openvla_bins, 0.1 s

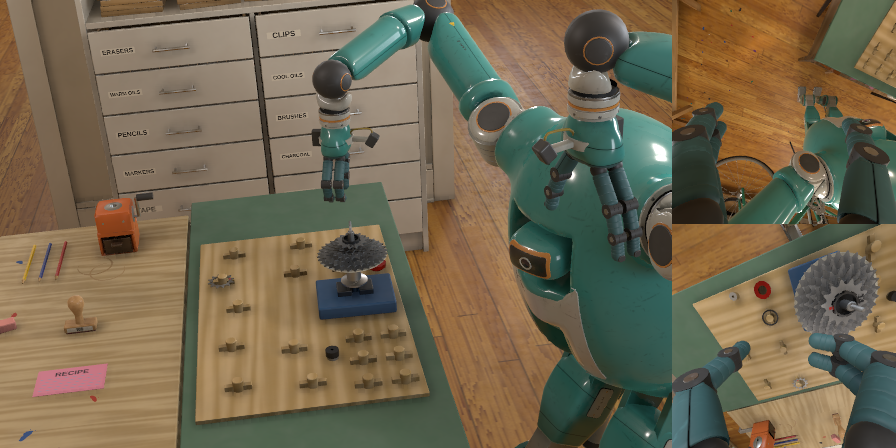R 8 -61 1996, 7 88 47, -19 47 -86, 62, tips 0 -47 145, 12 32 133, -12 33 134. L 314 -2 1277, 7 88 47, -42 -40 81, 126, tips 0 75 145, 12 -74 147, -12 -74 147. Base. Camera 1092, -7 -88 -47

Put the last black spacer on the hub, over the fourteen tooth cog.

128 132 136 132 155 142 108 128 130 125 128 127 127 128 126 126 128 128 128 128 128 128 255 128 128 128 128 128 128 128 128 128 128 128 128
